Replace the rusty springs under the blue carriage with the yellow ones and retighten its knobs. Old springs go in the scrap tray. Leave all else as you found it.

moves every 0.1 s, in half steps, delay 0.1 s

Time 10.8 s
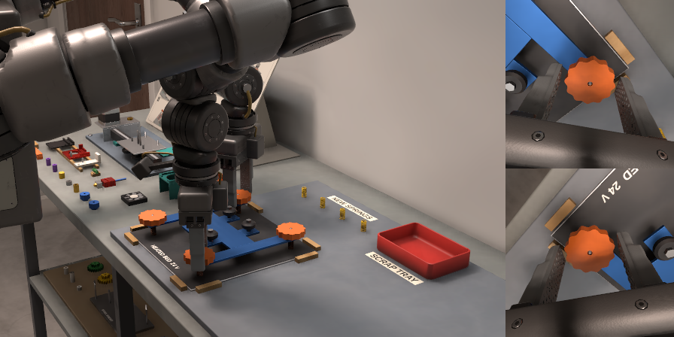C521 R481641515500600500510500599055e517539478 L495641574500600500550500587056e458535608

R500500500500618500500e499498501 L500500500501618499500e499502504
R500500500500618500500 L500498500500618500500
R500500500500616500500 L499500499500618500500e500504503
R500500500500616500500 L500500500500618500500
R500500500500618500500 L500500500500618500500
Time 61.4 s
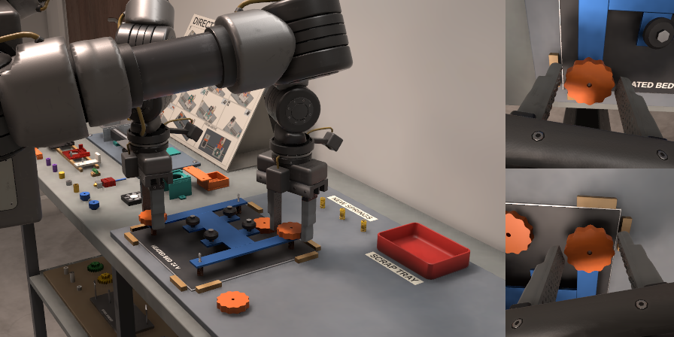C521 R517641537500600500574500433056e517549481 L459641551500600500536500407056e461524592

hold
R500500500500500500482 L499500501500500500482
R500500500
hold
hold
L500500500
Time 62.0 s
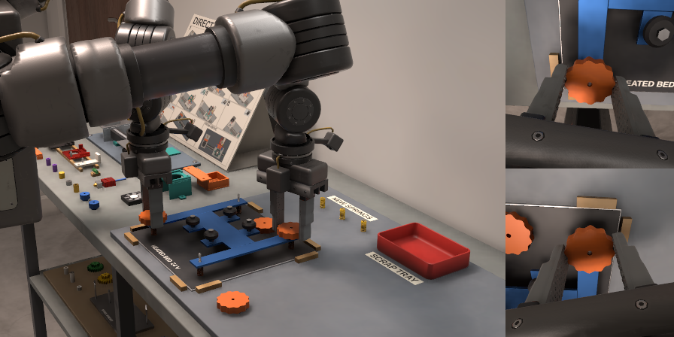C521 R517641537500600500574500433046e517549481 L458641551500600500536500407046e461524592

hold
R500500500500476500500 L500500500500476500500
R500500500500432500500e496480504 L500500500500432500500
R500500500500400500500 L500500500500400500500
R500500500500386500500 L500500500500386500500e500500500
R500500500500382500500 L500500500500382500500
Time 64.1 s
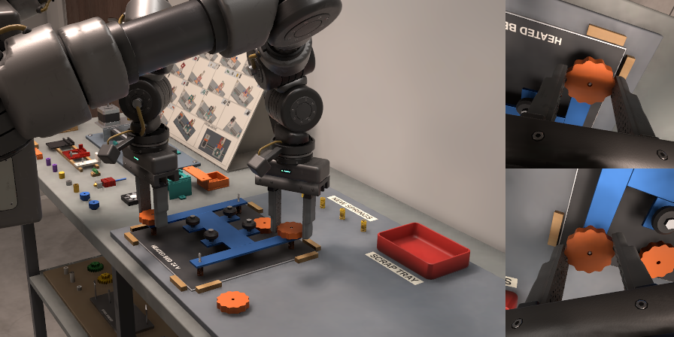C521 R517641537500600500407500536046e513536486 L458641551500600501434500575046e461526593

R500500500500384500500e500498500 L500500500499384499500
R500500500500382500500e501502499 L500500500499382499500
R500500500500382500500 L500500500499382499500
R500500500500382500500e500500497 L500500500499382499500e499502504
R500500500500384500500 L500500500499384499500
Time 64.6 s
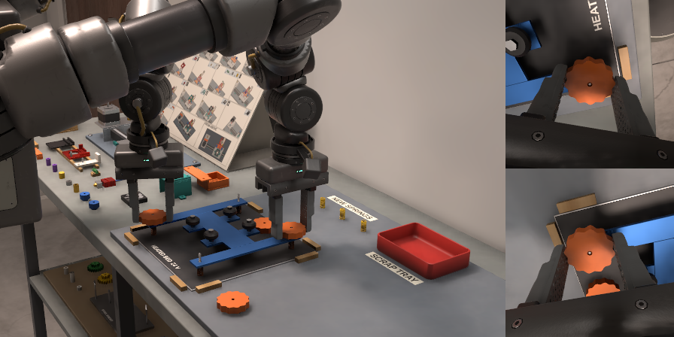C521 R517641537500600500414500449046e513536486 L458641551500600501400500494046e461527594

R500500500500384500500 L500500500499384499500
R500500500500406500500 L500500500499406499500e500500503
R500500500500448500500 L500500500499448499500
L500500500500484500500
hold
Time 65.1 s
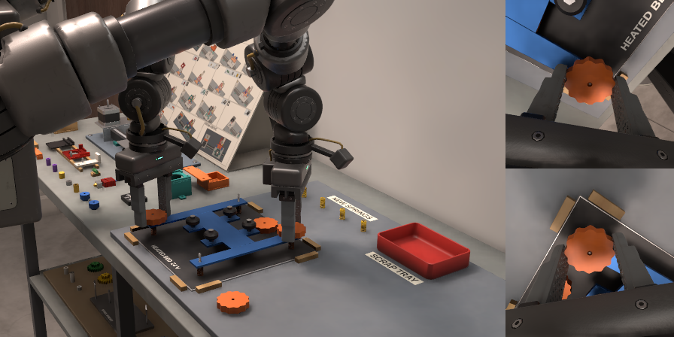C521 R517641537500600500479500402046e511533487 L458641551500600500437500423046e461527595

hold
R500500500500500500510 L500500500500500500510
R500500500500500500509 L500500500500500500509
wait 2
R499500499500508500500 L500500500500508500500
R499500499500546500500 L500500500500544500500
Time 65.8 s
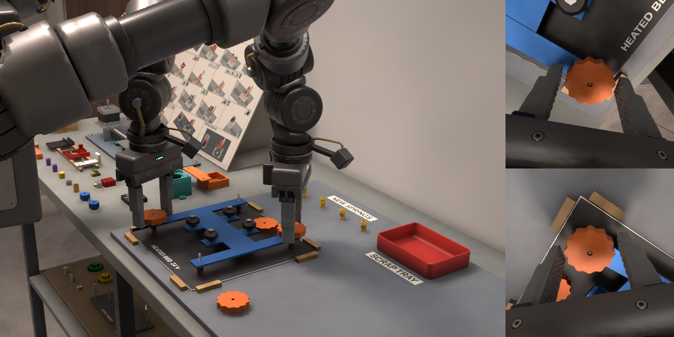C521 R517641537500600500479500402055e511533487 L458641551500600500437500422055e461527595

R500500500500586500500 L500500500500586500500
R501500501500610500500 L500500500500610500500e499496496
R500500500500616500500 L500500500500618500500
R500500500500618500500 L500498500501618499500
R500498500501616499500 L499498499501616499500e501498496
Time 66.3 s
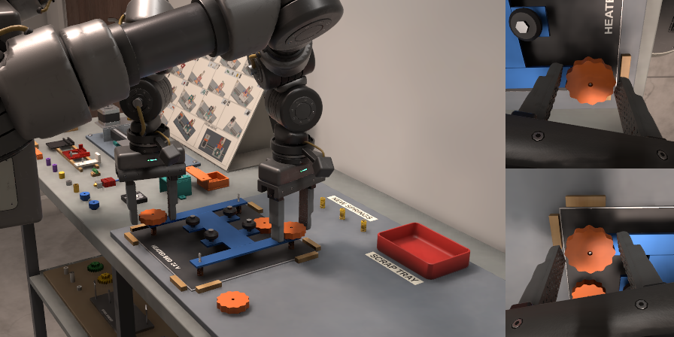C521 R517641537500600500422500438055e514538485 L459641552500600500402500480055e461527594

R499500501501616499500 L499500499500616500500
R497500500500618500500 L500500500500618500500e500496497
R500500500500616500500 L500500500500616500500
R500500500500616500500 L500500500500616500500
R500500500500618500500 L499500499500618500500e499496496
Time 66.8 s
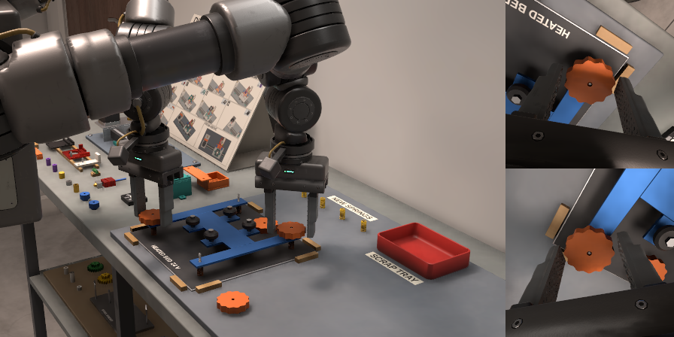C521 R517641537500600500406500533055e516545482 L459641551500600500430500572055e461526594

R500500500500616500500e501506499 L500500500500616500500
R500500500500616500500 L500500500501618499500
R499498499500616500500e499494501 L500500500500616497500
R499500499500616500500 L500500500500616500500
R500500500500616500500e499494501 L500500500500616500500e499496499
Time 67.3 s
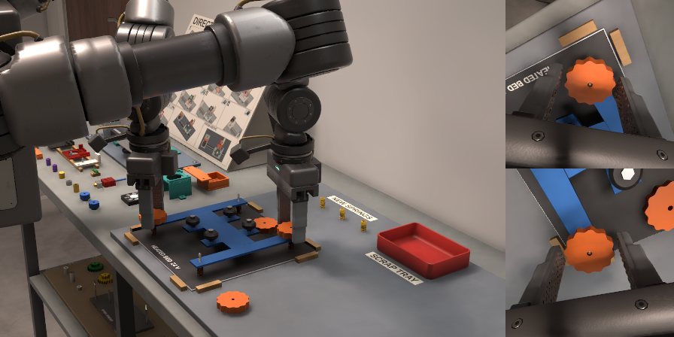C521 R517641537500600500478500597055e517548481 L458641551500600500524500597055e461526593

R500502500500616500500e500500500 L500500500500616500500
R500500500500616500500e500500500 L500500500500616500500
R500498500500618500500e500500500 L500498500500618500500
R500498500500618500500 L500498500500616500500
R500500500500618500500e500498500 L500500500500618500500
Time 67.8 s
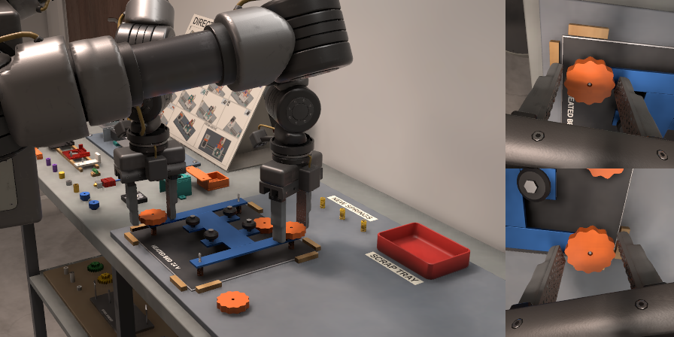C521 R517641537500600500562500578055e517548481 L459641551500600500591500542055e461525593

R500502500500616500500e500498500 L500500500500616500500
R500498500500616500500e497490503 L500500500500616500500
R499500499500616500500 L497500500500616500500
R500500500500618500500e500500500 L497500500500618500500e500496494
R500500500501612501500e500498500 L500500500500612500500
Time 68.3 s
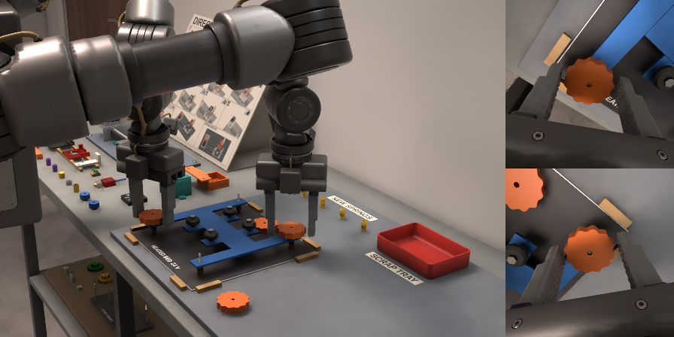C521 R517641537501600500598499480055e517548481 L458641551500600500578500438055e460525592

R500498500501572501500 L500500500501574499500
R499500499500530500500 L500500500
L500500500500506500500
hold
hold
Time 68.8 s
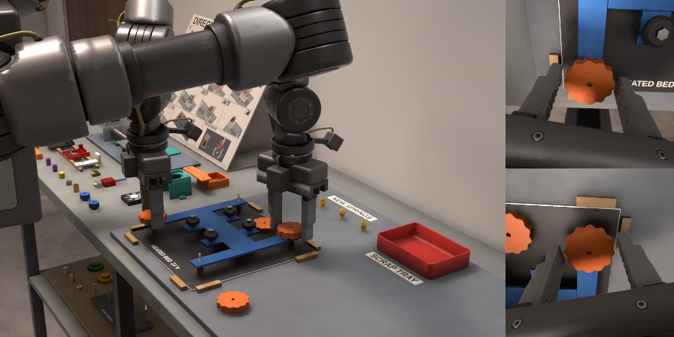C521 R517641537500600500574500433055e517548481 L458641551500600501535500406055e461524591

hold
R500500500500500500483 L499498499500500500483
hold
L500500500
hold
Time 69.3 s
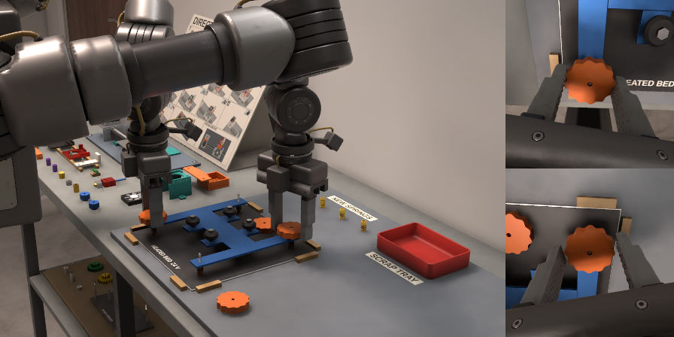C521 R517641537500600500574500433046e517548481 L458641551500600500535500406046e461524591

hold
hold
R500500500500476500500 L500500500500476500500
R500500500500434500500 L500500500500432500500
R500500500500400500500e493476507 L500500500500398500500e500502503
R500500500500386500500 L500500500500386500500
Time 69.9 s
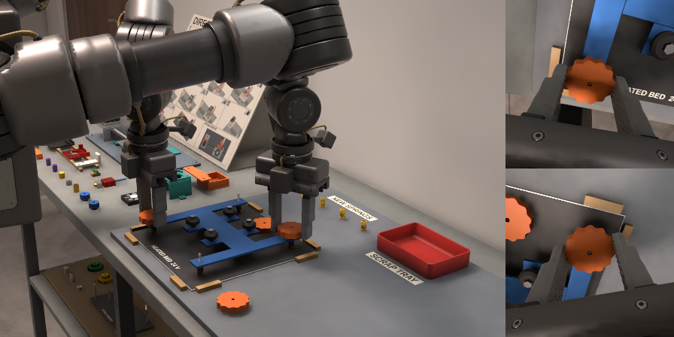C521 R517641537500600500590500457046e517547481 L458641551500600500561500421046e461524592

R500500500500384500500 L500500500499384499500e500500503
R500500500500384500500 L500500500499384499500
R500500500500382500500e489470511 L500500500500382500500
R500500500500384500500 L500500500499384499500
R500500500500382500500 L500500500499382499500e499498501
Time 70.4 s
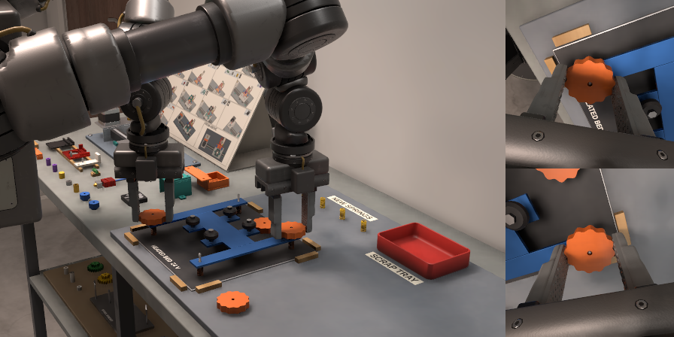C521 R517641537500600500585500552046e515540483 L458641551500600501600500508046e461525592

R500500500500384500500 L500500500499384499500
R500500500500382500500e494488506 L500500500500382500500
R500500500500384500500e499498501 L500500500500384500500
R499500499500382500500e500500500 L500500500500382500500
R499500499500382500500e500500500 L500500500500382500500
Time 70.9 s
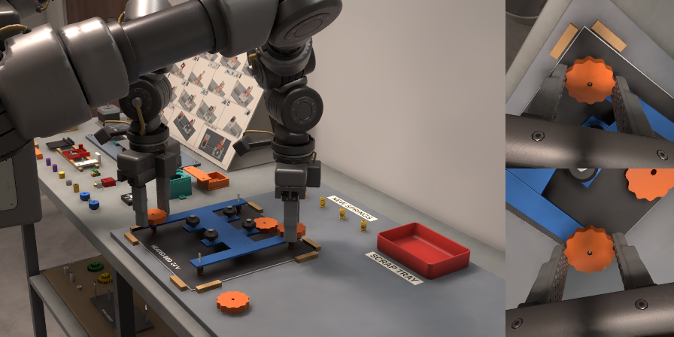C521 R517641537500600500502500600046e513536485 L459641551500600500546500589046e461525593

R499500499500384500500e499500504 L500500500500384500500
R499500499500384500500e501502499 L500500500500384500500
R499500499500384500500 L500500500499384499500
R499500499500382500500e501502499 L500500500499382499500e500502506
R499500499500382500500e501502499 L500500500499382499500
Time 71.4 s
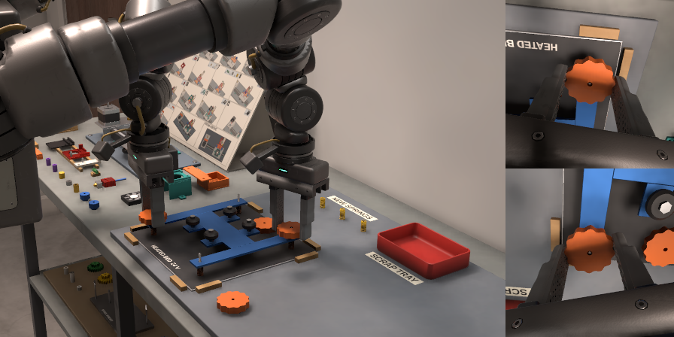C521 R517641537500600500417500555046e513536486 L459641551500600501450500587046e461526593

R499500499500382500500e503506497 L500500500499382499500
R499500499500384500500 L500500500499382499500
R499500499500384500500e501500499 L500500500499382499500e499502504
R500500500500382500500 L500500500499382499500
R500500500500382500500e501502499 L500500500499384499500
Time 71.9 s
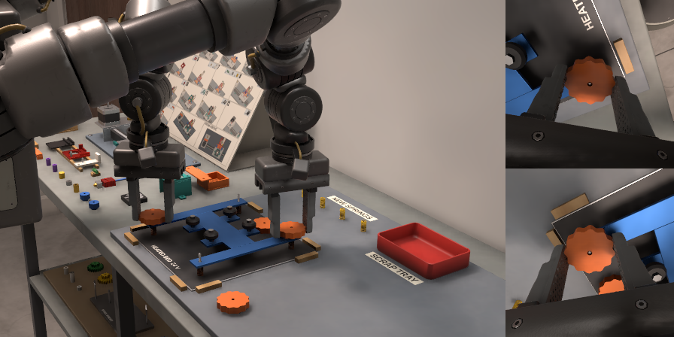C521 R517641537500600500409500459046e513536486 L458641552500600501400500504046e461526594

R500500500500382500500e503504497 L500500500499382499500
R500500500500384500500e504504493 L500500500499384499500
R500500500500408500500 L500500500500408500500
R500500500500450500500 L500500500500450500500
R500500500500484500500
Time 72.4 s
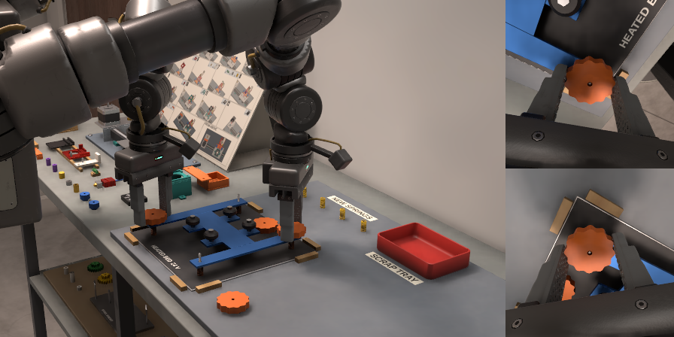C521 R517641537500600500476500403046e513536486 L458641551500600500435500424046e461527595

hold
hold
R500500500500500500510 L500500500500500500510
R500500500500500500509 L500500500500500500509
hold
hold
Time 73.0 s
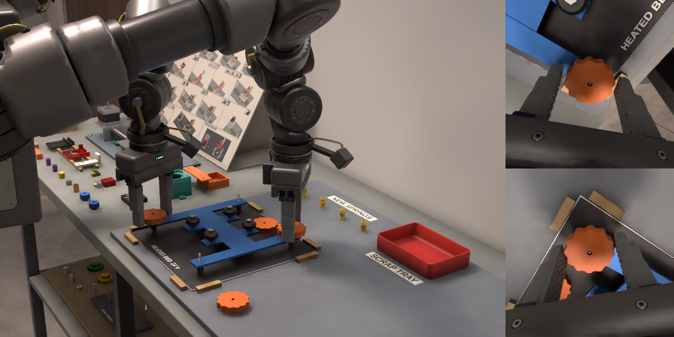C521 R517641537500600500479500402055e512535486 L458641552500600500437500422055e461527595

R500500500500508500500 L500500500500508500500
R499500499500544500500 L500500500500544500500e500496497
R499500499500586500500 L500500500500586500500
R500498500500610500500 L501500499500610500500
R500500500500616500500 L499500499500614500500e500496497
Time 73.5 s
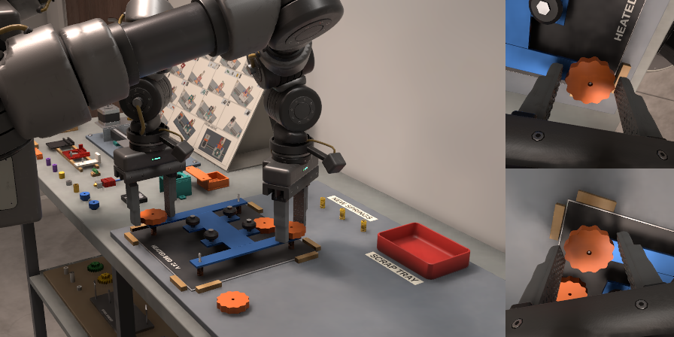C521 R517641537500600500443500418055e513537485 L458641552500600500412500452055e461527595

R500500500500616500500 L500500500500616500500
R500500500500616500500 L500500500501616499500
R500500500500616500500 L500500500500616500500e499494496
R500500500500616500500 L499500499500618500500
R500500500500616500500 L500500500500618500500
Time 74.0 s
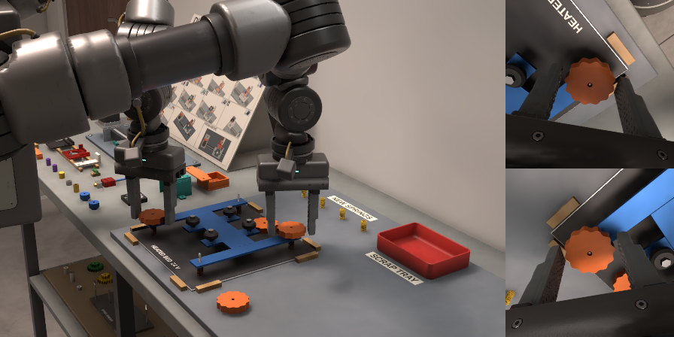C521 R517641537500600500400500504055e516544482 L459641551500600500412500548055e461526594

R500500500500616500500e504516496 L500500500500616500500
R500500500500618500500e500500500 L499500501500618500500
R500500500499618499500 L499500501499616499500
R499500501499616499500e499498501 L500500500499616499500e499494496
R500500500500618500500 L500500500500616500500
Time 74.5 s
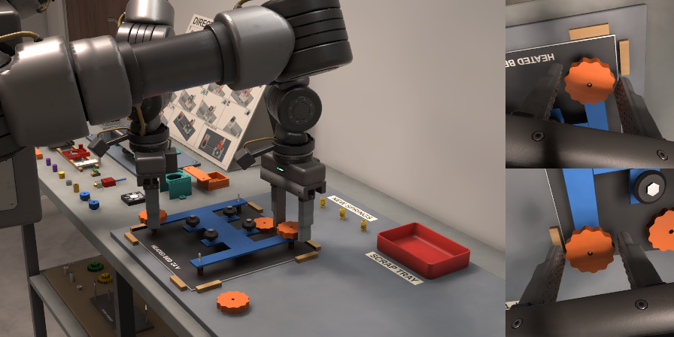C521 R517641537500600500449500586055e517548481 L458641551500600500493500600055e461526594

R500498500500616500500e500492497 L500498500501618499500
R500500497500618500500 L499498499501618499500
R499498501500618500500e499494501 L500498500500618500500
R499500501500616500500e500500500 L500500500500616500500
R499500501500616500500e499494501 L500500500500616500500
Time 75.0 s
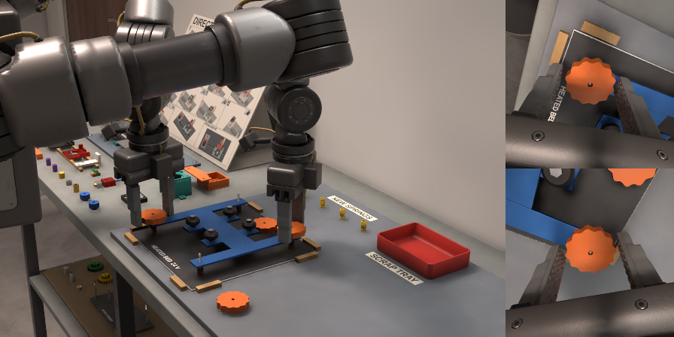C521 R517640537500600500546500589055e517548481 L458641551500600500581500559055e461525593

R499502499500618500500e500500500 L500500500500618500500
R501500499500616500500e500500500 L500500500500616500500
R501498499500616500500e500500500 L500500500500616500500
R500500500500616500500e500500500 L500500500500616500500
R500500500500616500500e499496501 L500500500500616500500
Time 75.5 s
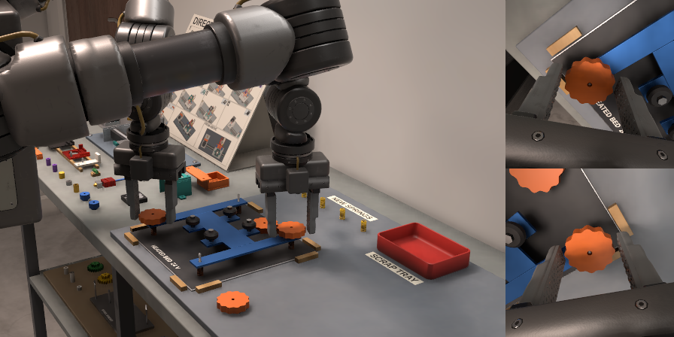C521 R517641537500600500600500509055e517548481 L458641551500600500593500463055e460525593

R500500500500618500500 L500500500500618500500
R500498500500610500500 L500500500500610500500e500496494
R500500500500574500500 L500500500500572500500
L500500500500530500500
hold
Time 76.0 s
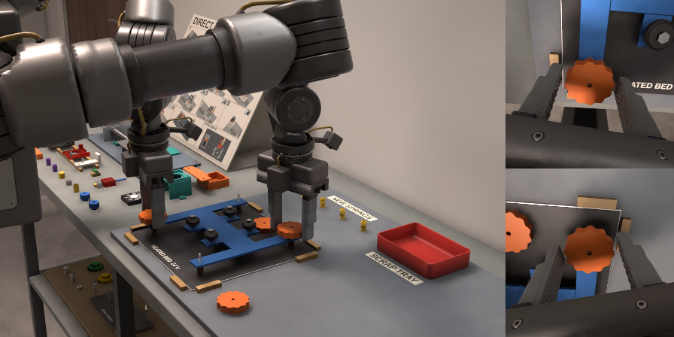C521 R517641537500600500576500434055e518550481 L459641552500600500539500408055e460524592

hold
R497500500500500500483 L499500499500500500483
hold
hold
L500500500
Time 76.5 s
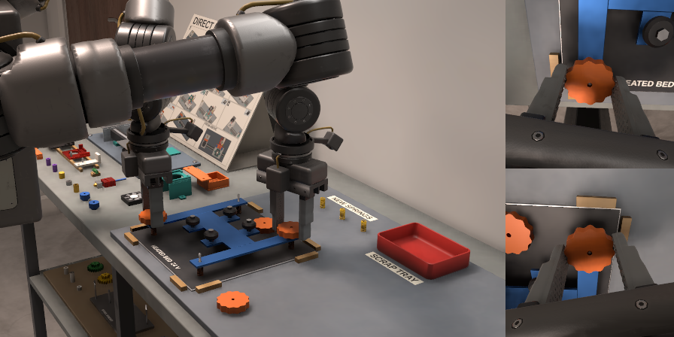C521 R517641537500600500574500433046e518550481 L458641551500600500536500407046e460524592

R500498500500492500500 L500500500500492500500
R500498500500456500500 L500500500500458500500
R500498500500416500500e496480504 L500500500500418500500
R500498500500394500500 L500500500500394500500
R500498500500388500500e491470508 L500500500500390500490e500500500
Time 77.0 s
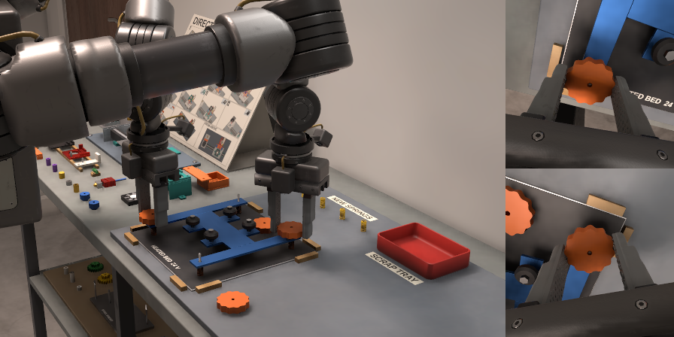C521 R517641537500600500593500464046e517548481 L458641551500600500567500426046e460524592

R500498500500388500500 L500500500500390500500
R500498500500388500500 L500500500500388500500
R500498500500388500500e490472513 L500500500500388500500e500502503
R500498500500388500500 L500500500500388500500
R500498500500388500500 L500500500500390500500e500500500
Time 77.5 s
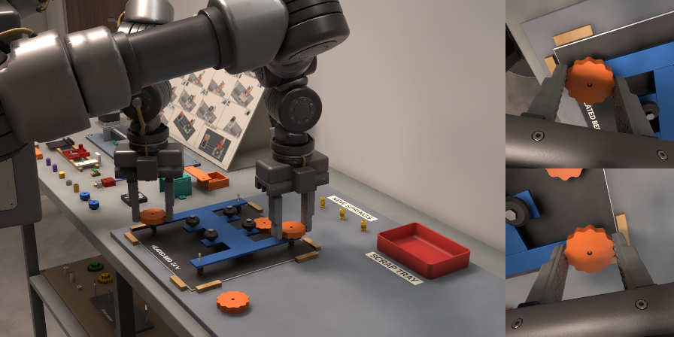C521 R517641537500600500583500556046e516542483 L458641551500600500599500511046e461525593

R500498500500386500500 L500500500500388500500
R500498500500386500500 L500500500500388500500e500500500
R499498499499388499500e493488510 L500500500500388500500
R499498499499388499500 L500500500500388500500
R499498499500388500500e499496501 L500500500500388500500
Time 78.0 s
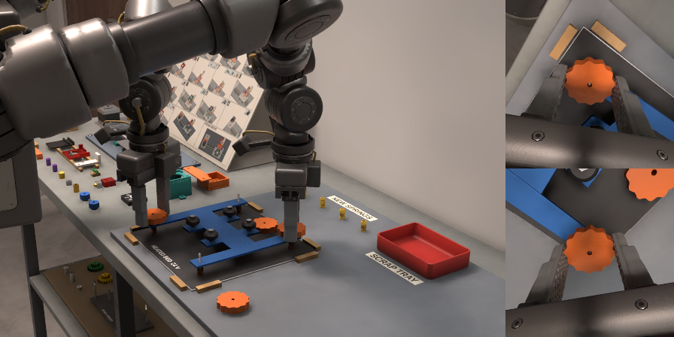C521 R517641537500600500501500600046e513537485 L458641551500600501548499588046e461525593

R499498499500388500500 L500500500499388499500
R499498499500386500500e500504500 L500500500499388499500e500500503
R499500499500386500500 L500500500499388499500
R500500500500386500500e501504499 L500500500499388499500
R500498500499388499500e500500500 L500500500497390500500
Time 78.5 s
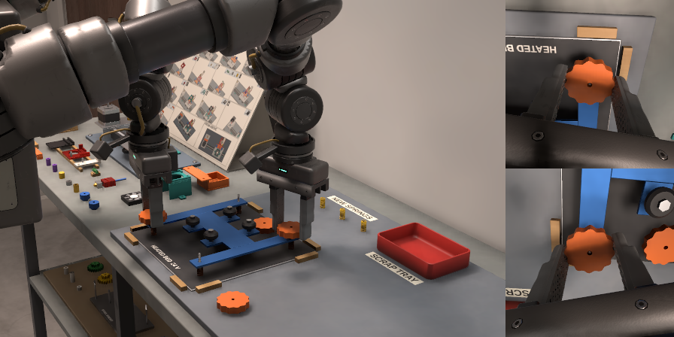C521 R517641537500600500418500557046e513536485 L458641551500600501456499590046e461526593

R500498500500388500500e503506497 L500500500499390499500
R500500500500390500500 L500500500499390499500
R500498500500388500500e500500500 L500500500499388499500e499500504
R500500500500388500500 L500500500499390499500
R500500500500388500500e501502499 L500500500499390499500
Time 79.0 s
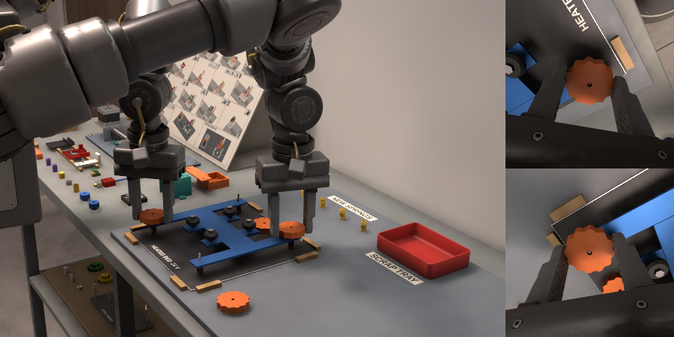C521 R517641537500600500403500474046e513536486 L458641551500600501403500525046e461526594

R500500500500388500500 L500500500500390500500
R500498500500394500500e503504497 L500500500499394501500e500500500
R500496500500430500500 L500496500499430501500
R500496500 L500494500500470500500
R500496500500494500500
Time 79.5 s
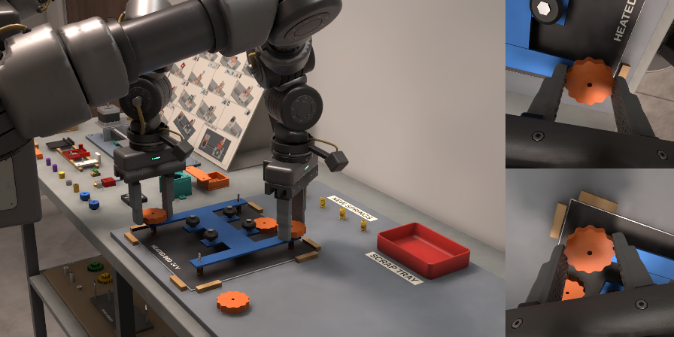C521 R517640537500600500458500409046e513536485 L459640551500600500418500442046e461526595

hold
hold
hold
R500494500 L500496500
R500490500 L500490500
R500482500 L499482499
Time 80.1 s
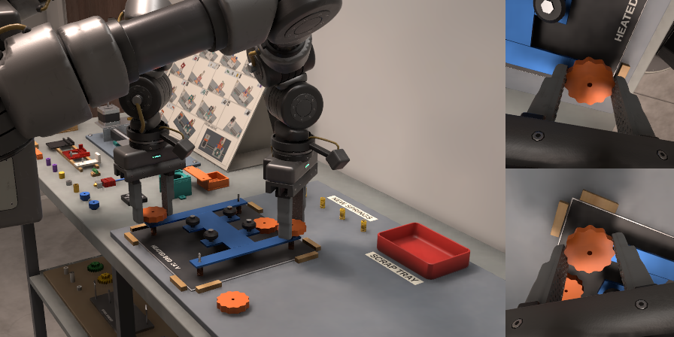C521 R517639537500600500459500409046e513535485 L459639551500600500419500441046e460526594

R500478497500508500500 L500478497
R507476487500544500500 L506476489500502500500
R516478473500584500500 L511478477500504500500
R524484462500606500500 L517484466500504500500
R527492453500612500500 L521492462500504500500
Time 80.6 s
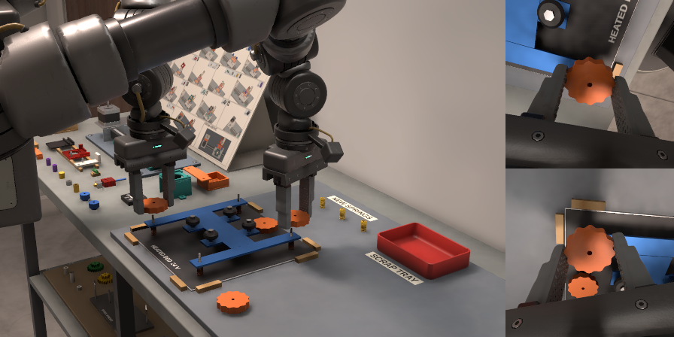C521 R519634534500600500428500430046e514534481 L460634549500600500418500443046e459521593

R530498448500614500500 L524498456500504500500
R533500445500614500500 L526500452500504500500
R534506444499612499500 L526508452500504500500e514508455
R531514446499612499500 L524514453499504499500e514514455
R526526458500612500500 L519522465499504499500
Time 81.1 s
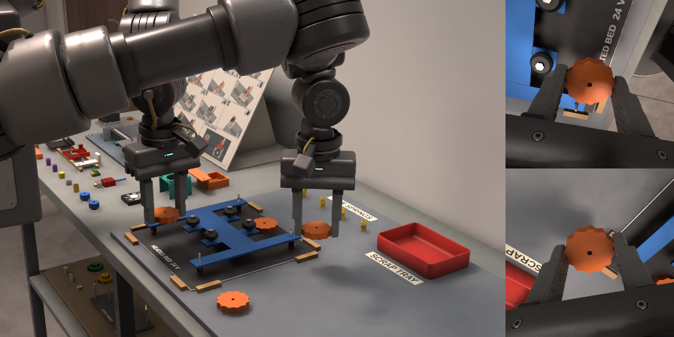C521 R527634521500600500402500520046e519539467 L466635537500600500416500446046e462522583

R519534470500614500500 L513528476500504500500
R510538484500614500500e510542484 L507532487500504500500e516540490
R504540493500606500500e506540494 L503534494500504500500e517550506
R500538497500570500500 L501534499e514546509
R500534500 L500534500
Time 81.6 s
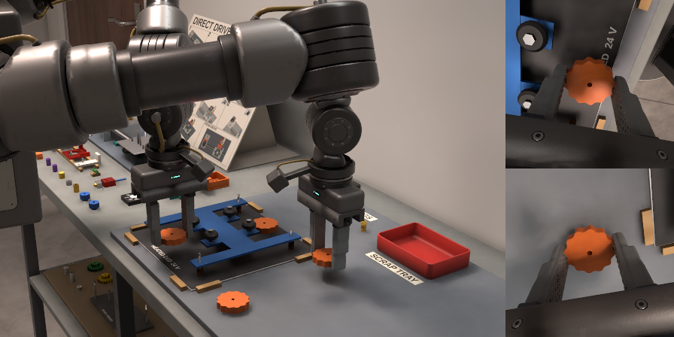C521 R530643515500600500458500591046e522548460 L468642533500600500414500448046e465530579

R500526500500506500500 L500526500
R500518500 L500518500
R499510499 L500510500
hold
hold
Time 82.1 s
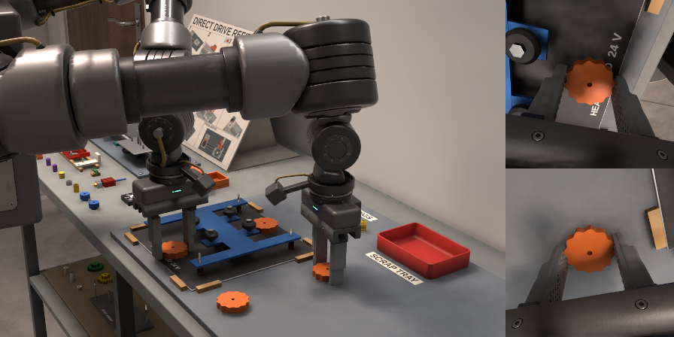C521 R530648515500600500464500593046e523553461 L469647533500600500414500449046e467536579

hold
R500500500500500500512 L500498500500500500512
hold
L499500501
hold
hold
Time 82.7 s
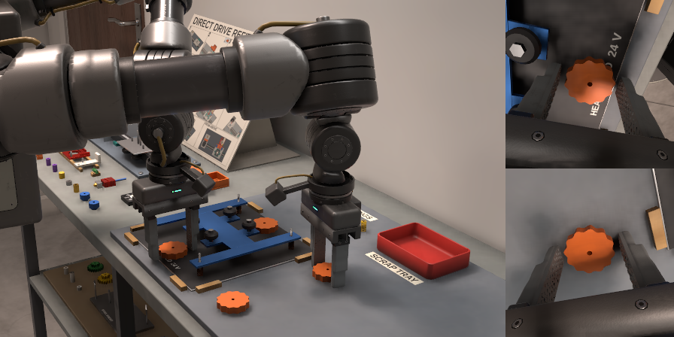C521 R530648515500600500464500593058e523553460 L468647533500600500414500449058e467536579

hold
R499496501499514501500 L499496499
R499492501500538503500 L499494499
R499486501499556504500 L500488500
R499478499499564504500e499482499 L500484500
R497474500500564506500e499476496 L500476500
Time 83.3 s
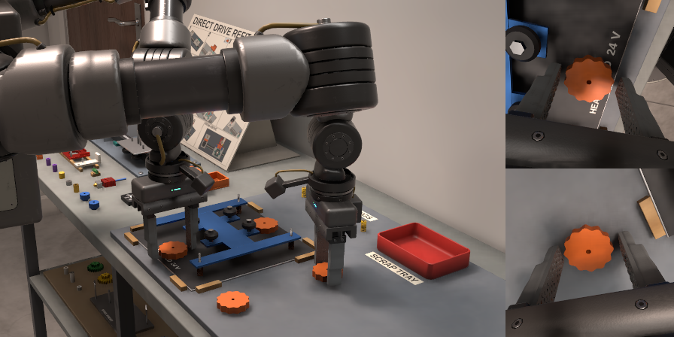C521 R530647515498600500485500599058e523554460 L468646533500600500414500449058e467535579

R497474500500564506500e500482489 L499468501
R499478501501564507500e501494484 L504458504
R500478503503564506500e500484483 L513448507
R500478500503564506500e500484480 L528450517
R500476500503564506500e500492483 L548462529
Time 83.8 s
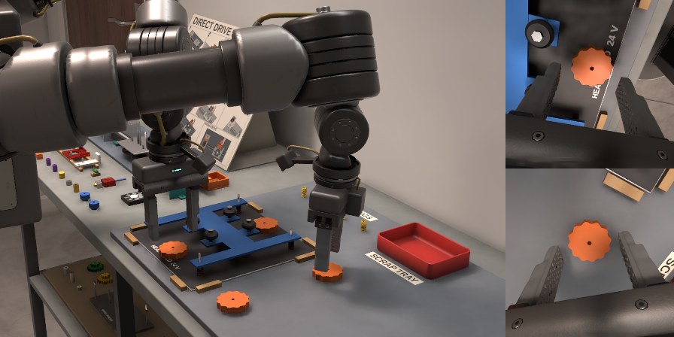C521 R530641516494600503539499592058e523550458 L470637533500600500414500448058e464528581

R499478501503564506500e502500479 L561480539
R501478501504564504500 L568496543500498500500
R501482499504566504500 L561510539
R501484499504566504500 L549524530
R503486497506564503500 L531534517
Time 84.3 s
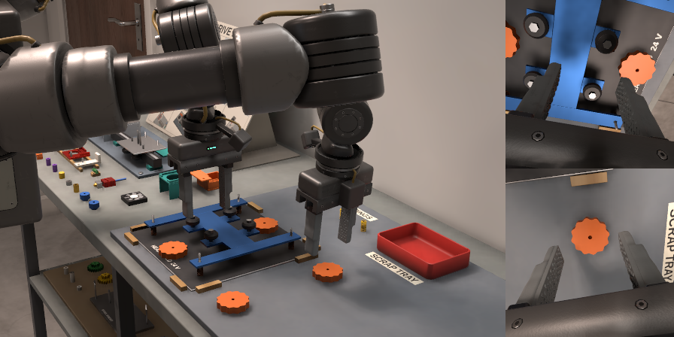C521 R530635516494599510582500557058e523549451 L484633542500600500415500448058e462526587

R504486496504564501500 L514542509
R504486496504564501500 L503542503
R504488496506564500500e500498475 L499536501e509522492
R506490492506564500500e497482475 L499526499
R507492490506564500500e497482477 L499516499
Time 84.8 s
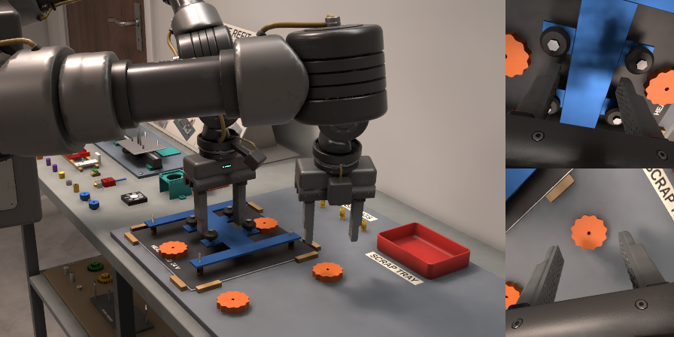C521 R531632515500599516600500504058e523551445 L488642544500600500415500448058e465533587

R507494490506552500500e497490483 L499510499
R503498494503528500500e500502489
hold
hold
hold
